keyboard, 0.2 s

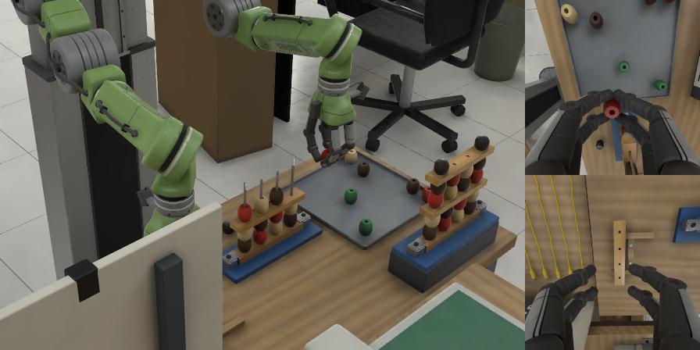R -113 888 990, 0 100 0, 74 0 68, 45, tips 18 -30 147, 18 31 146, -18 31 146, -18 -31 146. L 155 895 1379, 1 100 -1, 58 -1 -81, 0, tips 19 8 146, 18 -7 146, -18 -10 146, -18 10 146. Base. Camera 1019, 1 57 82, 100 -3 0

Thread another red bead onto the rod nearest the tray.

L> a22 r30 s31 q2
